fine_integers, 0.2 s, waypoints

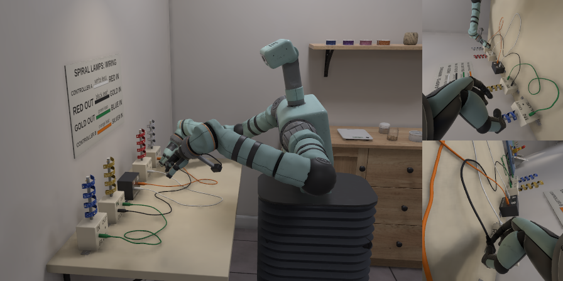R 624 -189 40, 47 -13 -87, 26 97 0, 3, tips 15 27 90, 15 47 92, 6 36 57. L 468 422 241, 66 20 -72, -29 96 0, 15, tips 14 -20 91, 14 -59 91, 5 -36 62. Base. Camera 217 1477 659, 11 -95 -28, -99 -11 0
62383,-18941,3995,3470,26123,-898,260,1460,2668,9043,1536,4747,9188,550,3630,5668,46791,42238,24072,-3515,23543,1350,1480,1393,-2020,9065,1411,-5869,9125,507,-3649,6221,0,0,0

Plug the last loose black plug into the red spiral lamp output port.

61363,-18249,6163,2119,26260,-564,50,1460,3032,8877,1586,4397,8987,550,3728,5566,46800,42253,24045,-3511,23545,1363,1482,1442,-1930,9051,1409,-5872,9120,558,-3639,6257,-2,4,-1
